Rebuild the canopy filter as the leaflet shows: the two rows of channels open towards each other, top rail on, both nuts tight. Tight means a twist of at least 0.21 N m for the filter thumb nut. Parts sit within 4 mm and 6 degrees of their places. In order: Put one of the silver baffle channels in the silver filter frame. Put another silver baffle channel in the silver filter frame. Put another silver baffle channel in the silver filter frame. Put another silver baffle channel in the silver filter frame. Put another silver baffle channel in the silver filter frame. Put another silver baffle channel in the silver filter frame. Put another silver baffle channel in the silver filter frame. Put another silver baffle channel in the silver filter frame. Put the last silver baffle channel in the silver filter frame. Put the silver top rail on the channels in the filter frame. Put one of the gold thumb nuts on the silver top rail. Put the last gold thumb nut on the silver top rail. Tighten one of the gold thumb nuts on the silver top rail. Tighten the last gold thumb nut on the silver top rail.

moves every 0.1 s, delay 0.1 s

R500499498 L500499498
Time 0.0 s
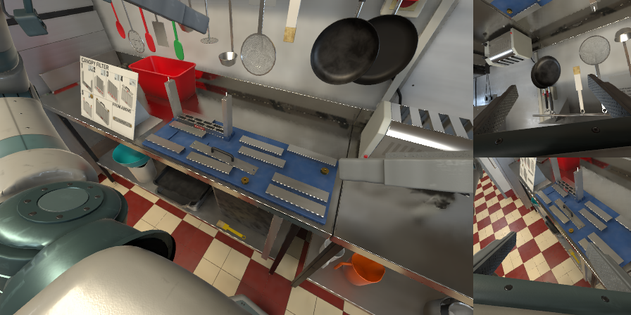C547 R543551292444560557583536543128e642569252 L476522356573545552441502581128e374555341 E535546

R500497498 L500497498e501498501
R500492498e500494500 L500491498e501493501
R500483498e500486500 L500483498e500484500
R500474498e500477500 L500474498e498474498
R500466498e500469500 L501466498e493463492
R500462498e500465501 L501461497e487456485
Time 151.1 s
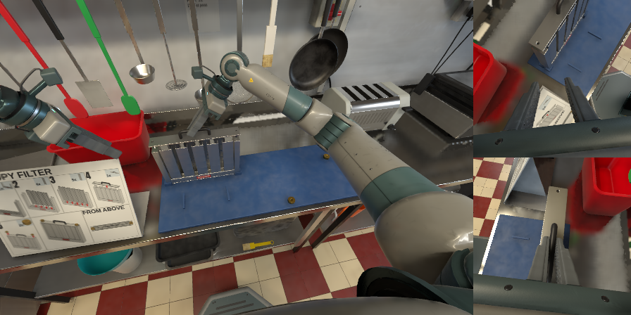C549 R458613373441580489481500598011e569591346 L412601340528590532578498437046e338556256 E488549

hold
hold
R502499499
R502501499
R501503500
R501506500
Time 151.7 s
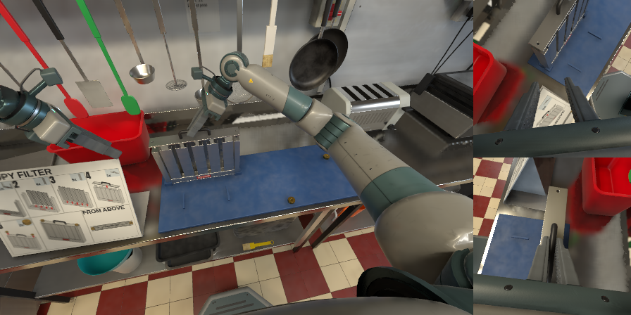C549 R458614373441580489481499598011e569591346 L412601340528590532578498437046e338557256 E488549

R501508499
R502508499
R502506499
R502503499
hold
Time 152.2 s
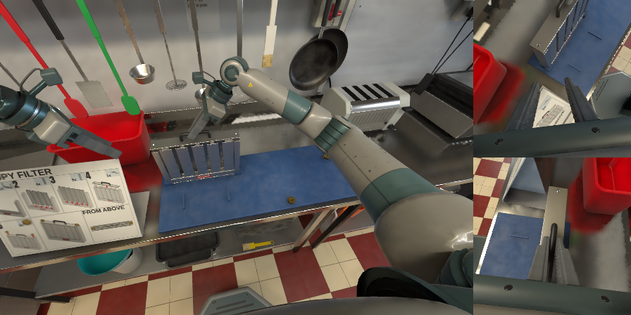C549 R457617373441580489481499598011e569592345 L412601340528590532578498437046e338556256 E488549

hold
hold
R501500499
R501502499
R501505499
R502507499
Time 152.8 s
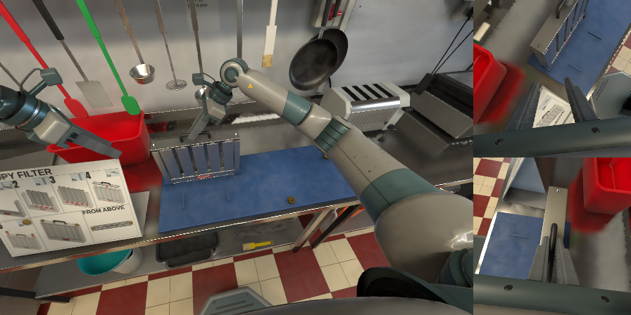C549 R457618373441580489481499598011e569593345 L412601340528590532578498437046e338557256 E488549

hold
R502503499500500501523
hold
R501500499500500500500
hold
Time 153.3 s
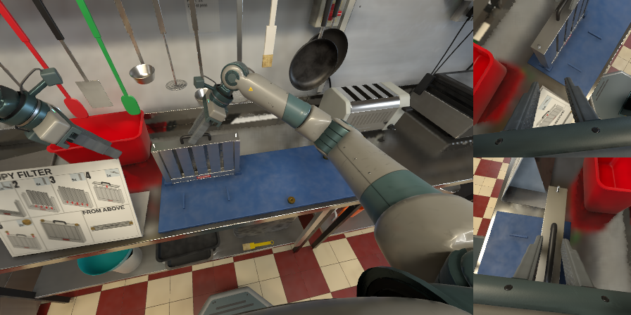C549 R457620373441580489481499598034e569594345 L412601340528590532578498437046e338557256 E488549

R501499499
R503497499
R506494499
R514487500
R523480501500500500512
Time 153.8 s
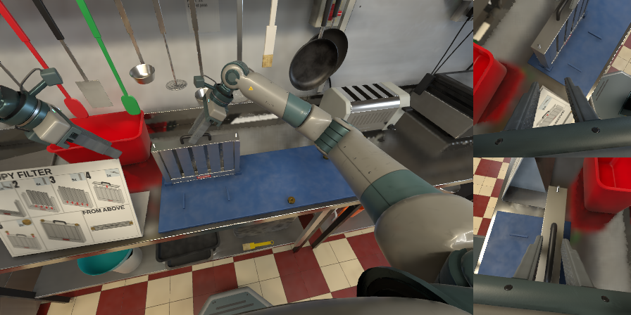C549 R458619373441580489481499598034e570594345 L412601340528590532578498437046e338557256 E488549

R535478500
R546480499
R556488496
R565495494500500499500
R571502492
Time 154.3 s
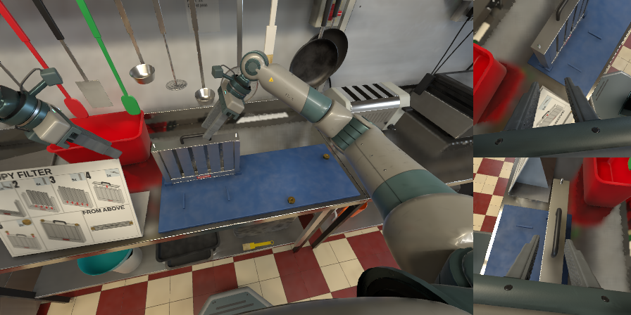C549 R473613374441580489481499598046e581591344 L412601340528590532578498437046e338557256 E488549

R574505491
R575507490
R575506490500499499500
R575507490500499498500
R575507491
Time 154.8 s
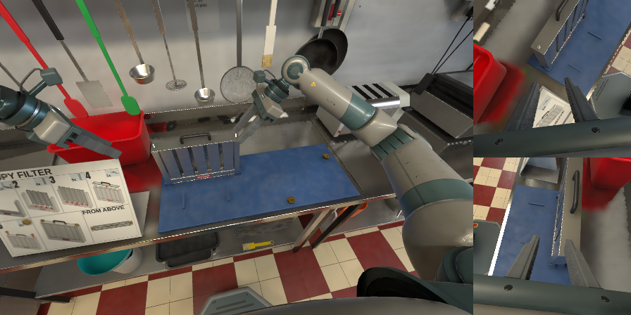C549 R502615371442581490481499598046e604591334 L411601340528590532578498437046e338557256 E488549

R575507490499500498500
R575507490
R575507490
R574508490500500498500
R569512488
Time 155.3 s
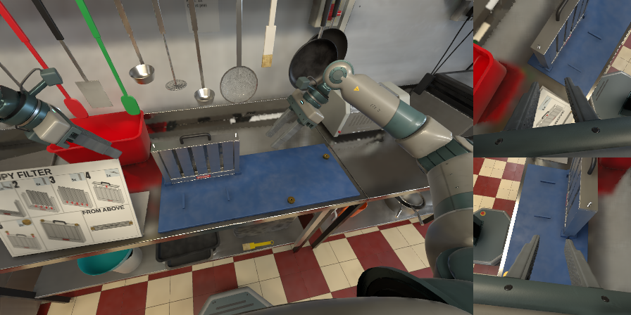C549 R531618367443582490481499598046e626588320 L411601341528590532578498437046e337557256 E488549

R563516486500499497500
R553524482500499497500
R544532479501500496500
R532542474501500496500
R523550469501500495500
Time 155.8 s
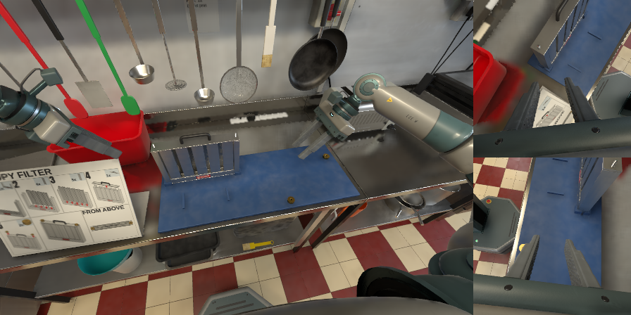C549 R553627362446584490481499598046e641584304 L411601341528590532578498437046e337557256 E488549

R514557466501500494500
R508561464501500494500
R505562464501500494500
R504559465500500495500
R504547471500500496500
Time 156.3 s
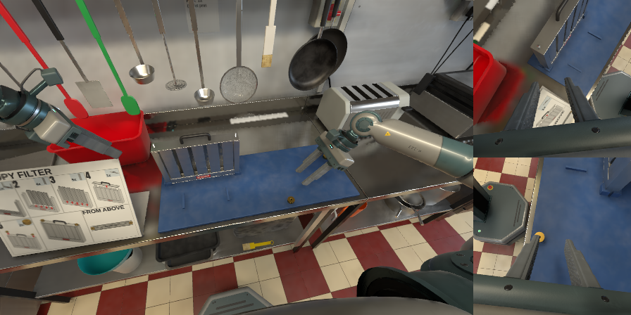C549 R558650349452587491481500598046e648585293 L411601341528590532578498437046e337557257 E488549

R503534479500500497500
R501519487
hold
R500503497
hold
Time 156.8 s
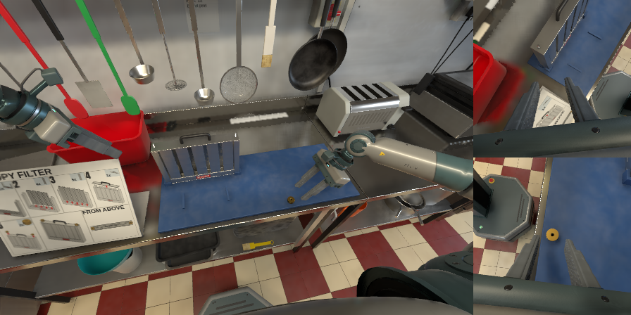C549 R559661343455589491481500598046e649587290 L411601341528590532578498437046e337557257 E488549

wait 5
R499499499
hold
hold
R498502499
R495507499
R491514498
R487521497
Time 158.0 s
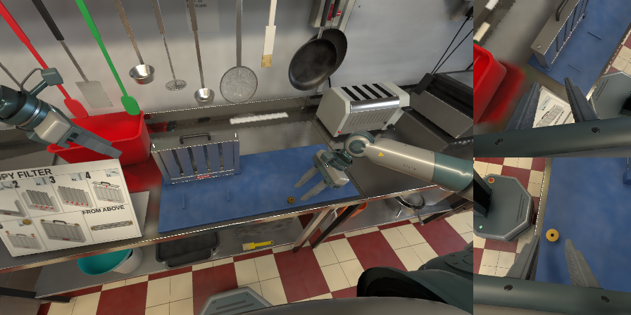C549 R558662343455589491481500598046e649587290 L411601341528590532578498437046e337557257 E488549

R485525497
R485526497
R487523497
R490520497
R493513498
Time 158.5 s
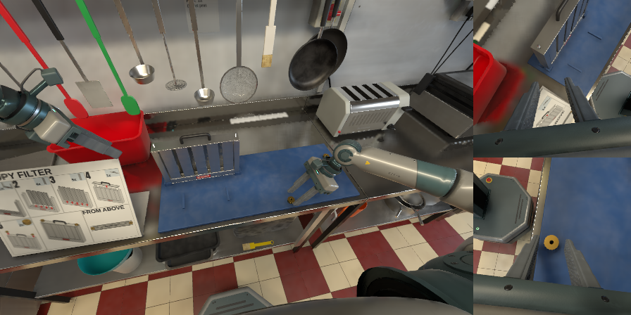C549 R553671342455589491481500598046e645595291 L411601341528591532578498437046e337557257 E488549

R496507498
hold
hold
hold
R500499499500500499460
R500499499500500499460
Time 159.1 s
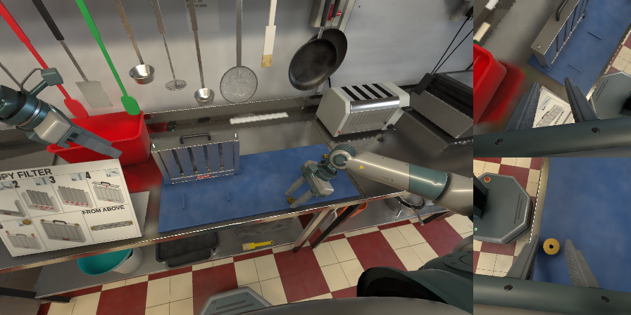C549 R551675342455589491481500598046e644597292 L411601341528590532578498437046e337557257 E488549

R500499499500500500460
R500499499501500500490
R500499499501500500490
R500499499501500500490
R500499499500500500500
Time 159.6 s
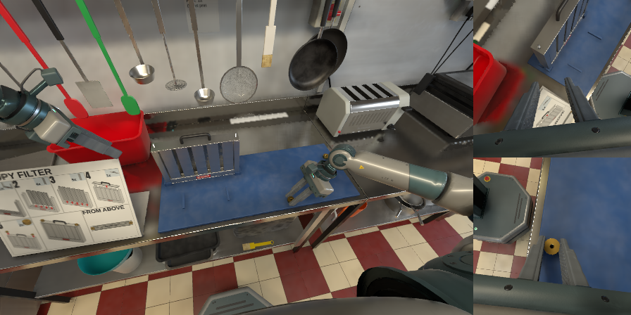C549 R551675341456589491481500598026e644597292 L411601341528590532578498437046e337557257 E488549

hold
hold
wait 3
R500494499
R498488499
R491478500
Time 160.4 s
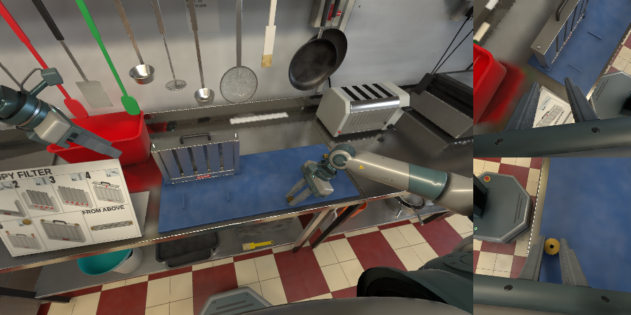C549 R551675341456589491481500598026e644597292 L411601341528590532578498437046e337557257 E488549

R482470501
R468464502
R456463503
R445463504
R439464505e460517540
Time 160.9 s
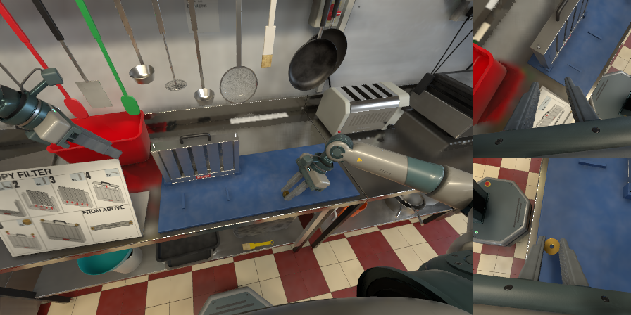C549 R543664342456589491481500598026e640597297 L411601341528591532578498437046e337557257 E488549

R435464505e454516544
R434465505
R434465505
R435465505
R435465505
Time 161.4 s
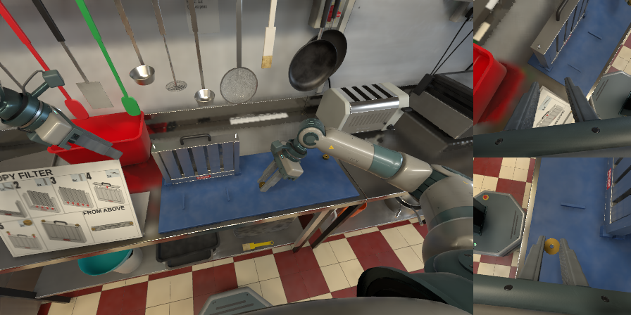C549 R519651344456589491481500598026e624605313 L411602341528591532578498437046e338557256 E488549

R435465505
R434465505
R434465505
R434465504
R435465504
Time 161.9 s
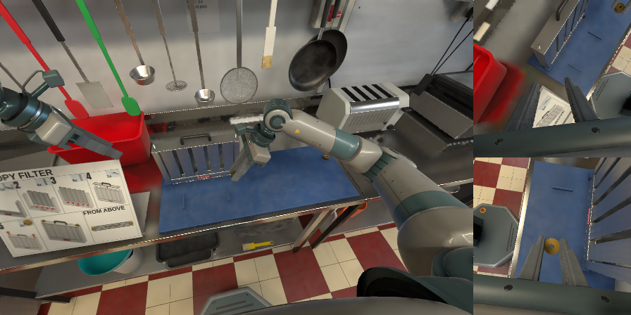C549 R493638347456589491481500598026e599606330 L411602341528591532578498437046e338557256 E488549

R435464505
R435464505
R436465505
R436465505
R437468508
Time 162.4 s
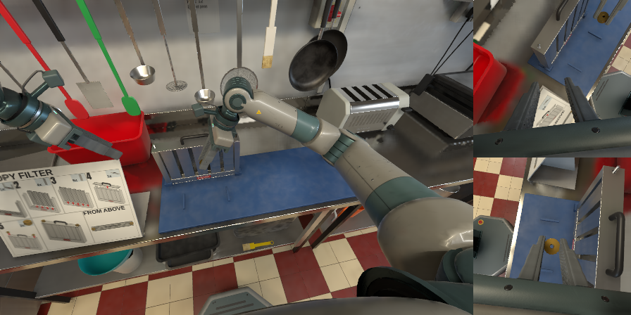C549 R467625349456589491480501598026e573600342 L412602340528590532578498437046e338557256 E488549

R439471512
R442477518
R446484525
R451492532
R457498537
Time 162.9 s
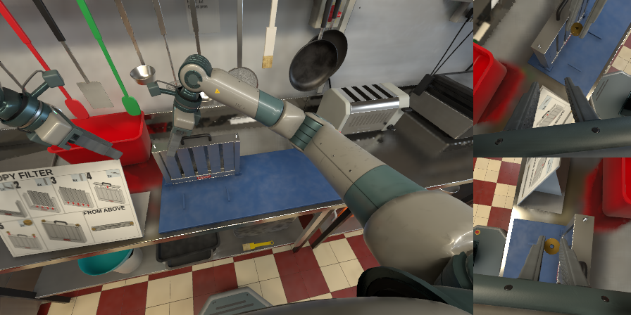C549 R443615355456589490480501598026e549590347 L412602340528590532578498437046e338557256 E488549

R467502534
R478504527
R489503517
hold
hold
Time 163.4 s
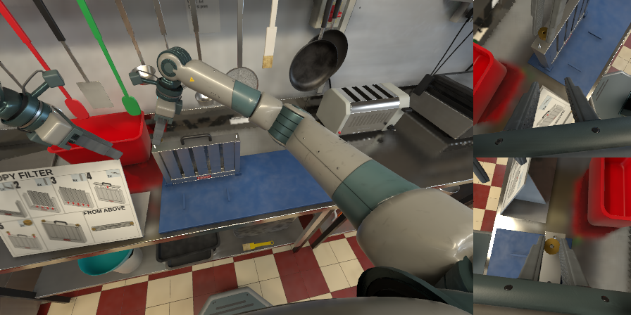C549 R430615367456589491480501598026e535584346 L412602340528590532578498437046e338557256 E488549

hold
hold
hold
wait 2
R503498499
hold
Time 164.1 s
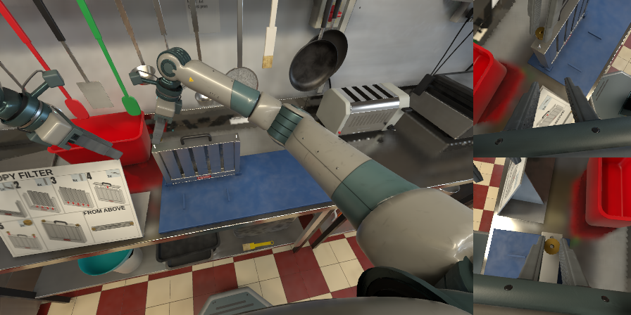C549 R429615368456589491481500598026e535584346 L412602340528590532578498437046e338557256 E488549

hold
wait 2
R499500498
R496501497
R491503496
R487505496
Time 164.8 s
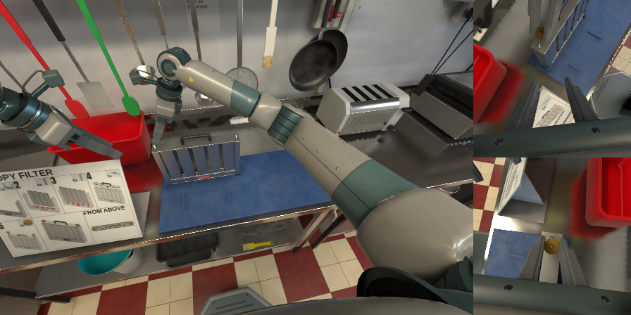C549 R429616367456589491481500598026e535584346 L412602340528590532578498437046e338557256 E488549

R487505497
R490506497e486503496
R495506498e491506496
R499508498
R501507499
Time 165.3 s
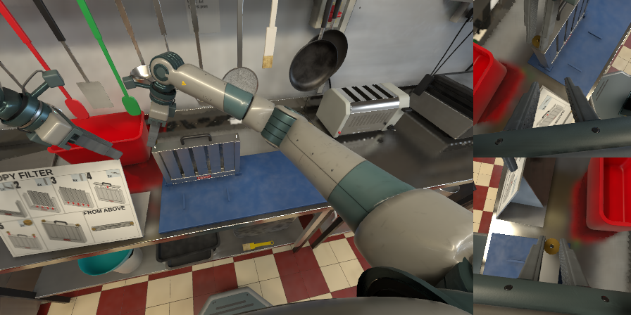C549 R424618367456589491481500598026e531585345 L412602340528590532578498437046e338557256 E488549

R501505499
R501503499
hold
hold
R502499499
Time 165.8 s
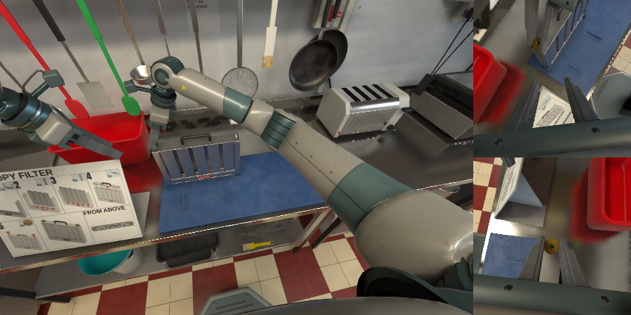C549 R424621366456589491481500598026e530586345 L412601340528590532578498437046e338557256 E488549

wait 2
R502500499 L502499501500498500500
R502501499 L503500503499494500496
R501503499 L505502507497489500500
R501503499 L507504510495483500500
L508505513493479500500
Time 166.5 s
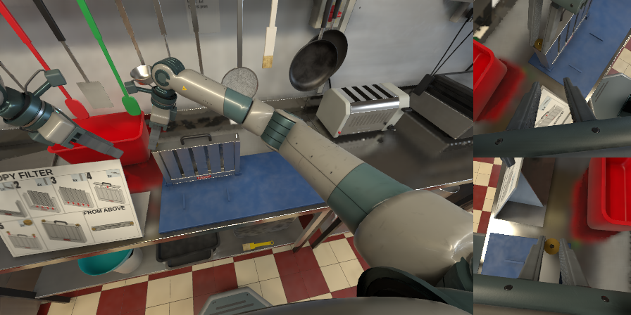C549 R424621367456589491481500598026e531587345 L412602341527591533581497441042e339557258 E488549

R502501499500500500517 L509505515492477500500
L509505515492476500500
L509505515492475500500
R503496499 L509505515492475500500
R505492499 L509505515492475500500
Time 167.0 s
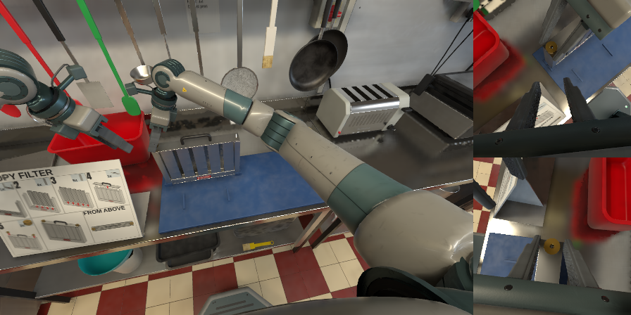C549 R424622367456589491481500598043e531587344 L415604347518594530595492468042e344556269 E488549

R514484501 L510505514492475500500
R524477503500499499503 L510505514492475500500
R537475506 L510505514492475500500
R548477507501498497500 L510505514492475500500
R560484510501497496500 L510505514492475500500
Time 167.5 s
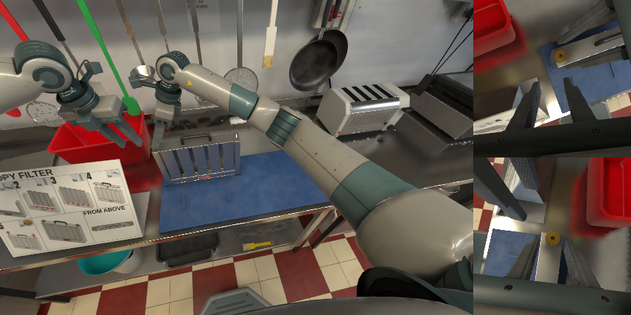C549 R430617367456590491480500598046e535585346 L418607353509597523599490503042e351556281 E488549

R568489511502496495500 L510505514492475501500e521496529
R574493512502496495500 L510505514492476501500
R576495512502496495500e552499503 L510505514492476500500
R577496512502495494500e552500500 L510506513492476500500
R577497512501495494500 L510505513493475500500
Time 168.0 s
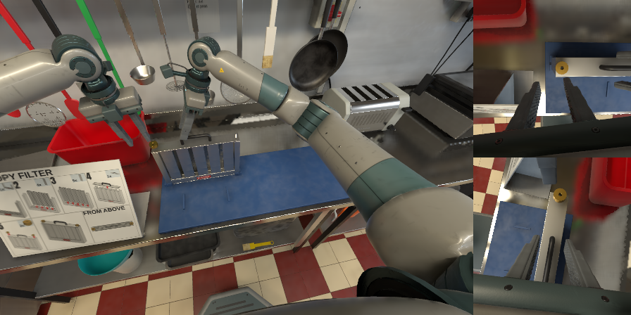C549 R455612372462592492476498597046e554582349 L421609359503599513593493537042e359555292 E488549

R578497512501495494500 L510505513493475500500
R578497512501496494500 L510505513493476500500
R578497512502496494500e557482495 L509504511494479500500
R577497512502496494500e556479493 L508503509495484500500
R577498512502495494500 L505501505497489500500
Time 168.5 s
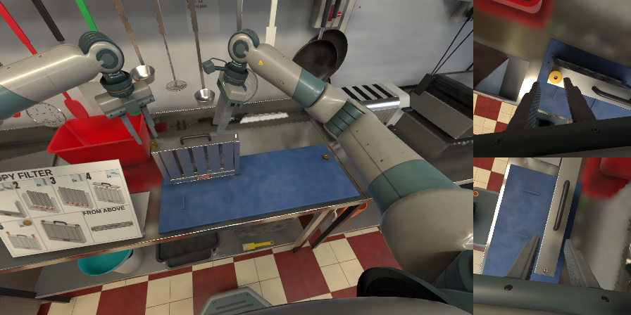C549 R485611377469595492470498595046e576581347 L424612365500600503576498565042e367555300 E488549

R576499512502495494500 L503500502
R575505511501496494500
R573510511502496495500
R571517511502496495500 L500499499500500500500
R570523512502496495500
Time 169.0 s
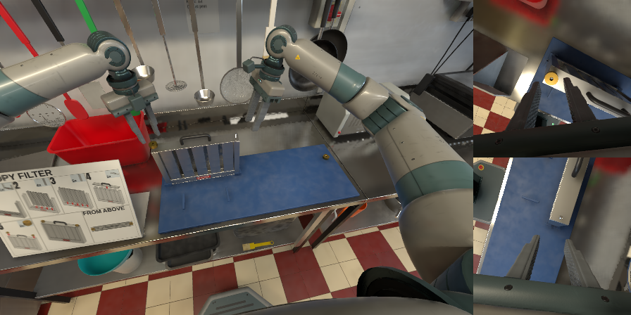C549 R514612383477597493465498593046e597576342 L426612366500600501569500572042e369555302 E488549

R568529512502496494500
R567533511502497494500
R567536510502497495500
R567536510502497495500
R567537511502496495500
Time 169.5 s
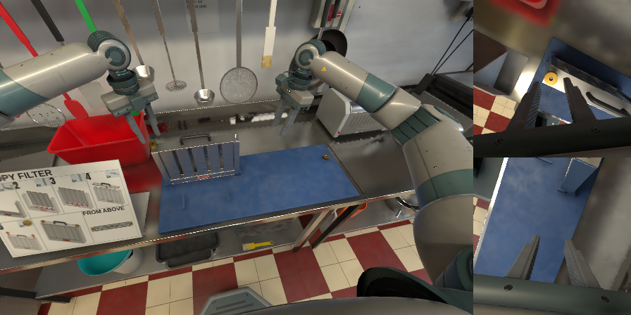C549 R541624388483598495460498591046e612578334 L426612366500600500569500572042e369555303 E488549

R566537511502496495500
R566537511502496495500
R566536511502497495500
R566536511502497494500
R566536510502497494500
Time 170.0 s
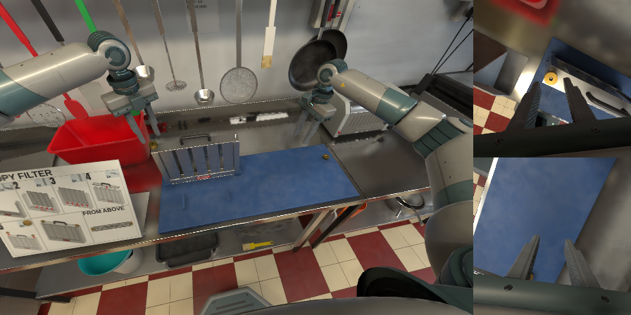C549 R567639393489599496455498589046e623580325 L425612366500600500569500572042e369555303 E488549

R566537510502496495500
R566536511503496495500
R564536511503496495500
R560533510503497495500
R549527507502498496500
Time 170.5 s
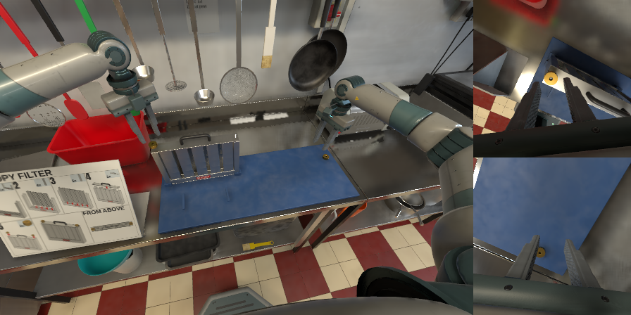C549 R593654398496600498450499587046e628582320 L425612366500600500569500572042e369555303 E488549

R535519505501498497500
R520510503
R509504501501499498500
hold
hold
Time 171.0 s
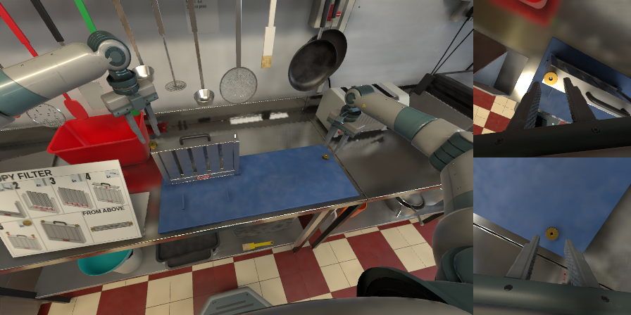C549 R607662400499600500448500585046e629584318 L425612366500600500569500572042e369555303 E488549

hold
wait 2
R498498498
R497498498 L498500498
hold
hold
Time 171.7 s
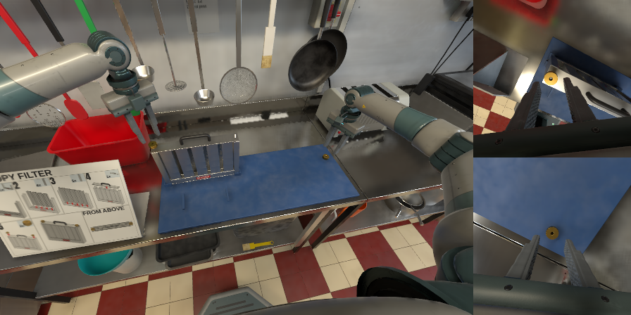C549 R607662400500600500448500585046e629584318 L425612366500600500569500572042e369555303 E488549

hold
R499498499
L499499499
hold
R499499499
R498503498
R498509498
R498518497
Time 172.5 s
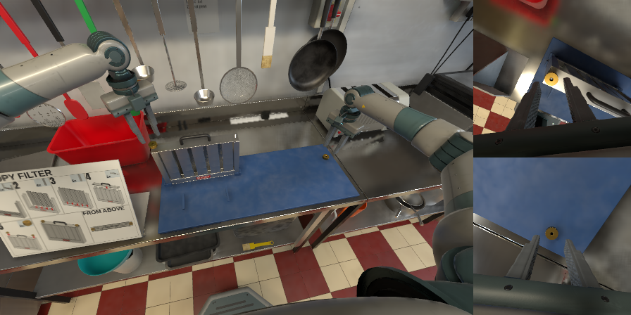C549 R606662400500600500448500585046e629584318 L425613366500600500569500572042e369555302 E488549

R498524497
R498528497
R498527498
R499524498
R499519498
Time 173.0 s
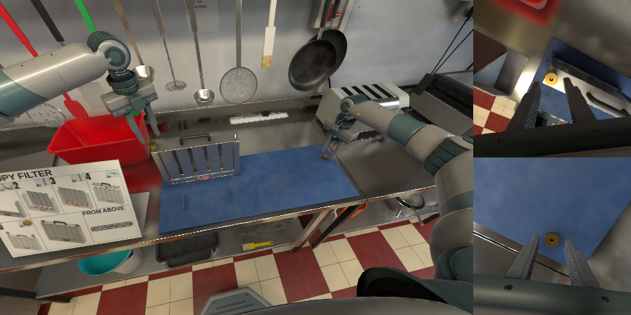C549 R606671400500600500448500585046e628587318 L425613366500600500569500572042e369555302 E488549

hold
R499505498
hold
hold
R499499499500500500460
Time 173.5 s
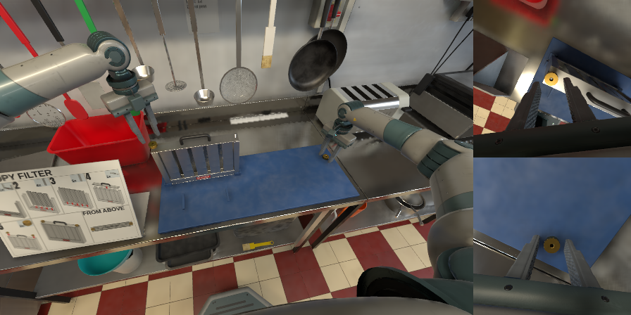C549 R606676399500600500448500585046e626590318 L425613366500600500569500572042e369555302 E488549

R499499499500500500460
R499498499500500500469
hold
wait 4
R499493498
R496486498
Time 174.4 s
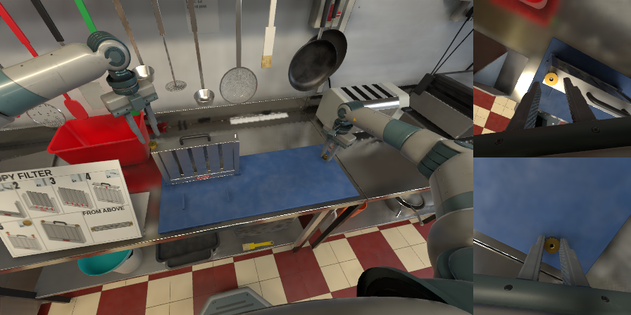C549 R606676400500600500448500585027e626590318 L425613366500600500569500572042e369555302 E488549

R488475497500498500500
R477467496500495500500
R462462495500491500500
R449461493500489500500
R438462491500486500500
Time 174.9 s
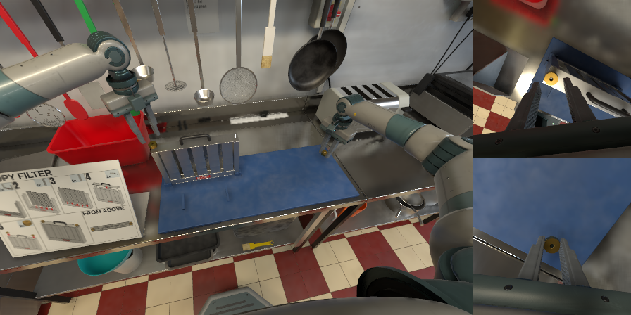C549 R600668399500600500445500583027e628587318 L425613366500600500569500572042e369555302 E488549

R432463490500485500500
R429463490499484500500
R429463490499484500500
R429464490499484500500
R429464490500484501500
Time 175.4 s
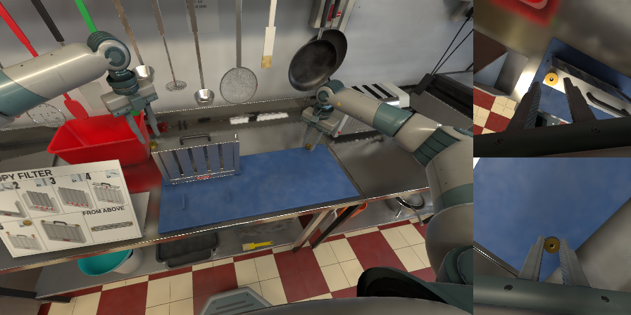C549 R575654396501600500429500571027e622584324 L425613366500600500569500572042e369555303 E488549

R428464490500484501500
R429464489500484500500
R429463489500484500500
R429464489500484500500
R429464490500484500500
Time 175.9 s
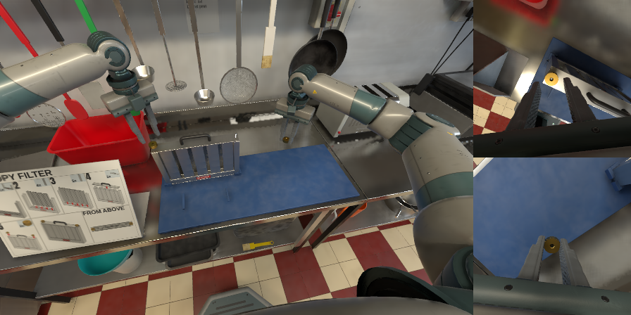C549 R547640392500600500415500553027e610581334 L425613366500600500569500572042e369555302 E488549

R429464490500484500500e449482528
R429464490500484500500e448475527
R429464490500485500500e447466526
R431465490500485500500e447464523
R434466490500486500500e447468519
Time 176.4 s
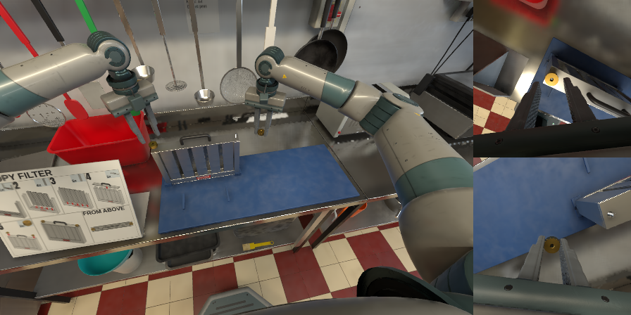C549 R520627389501600500406500534027e591573345 L425613366500600500569500572042e369555302 E488549

R446472492500488501500
R461479493500491501500
R478487496
R490493497
hold
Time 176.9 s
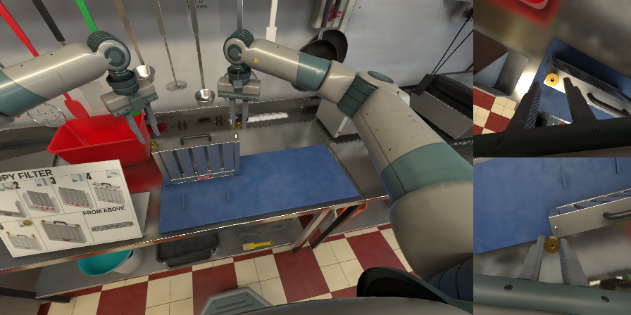C549 R500617386500600500402500519027e576564350 L425613366500600500569500572042e370555302 E488549

hold
hold
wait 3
R501500499
hold
hold
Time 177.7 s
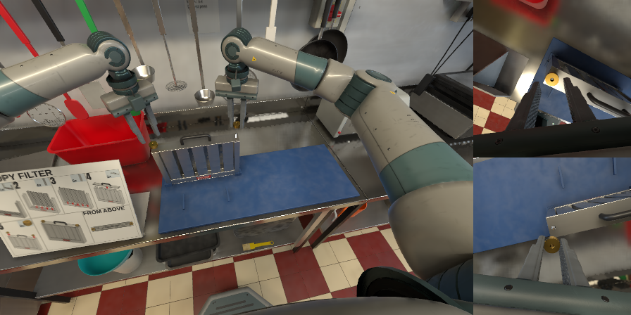C549 R499616386500600500402500519027e575564350 L425613366500600500569500572042e369555302 E488549

R501500496
R500501493
R499503488
R498505484
R498506485
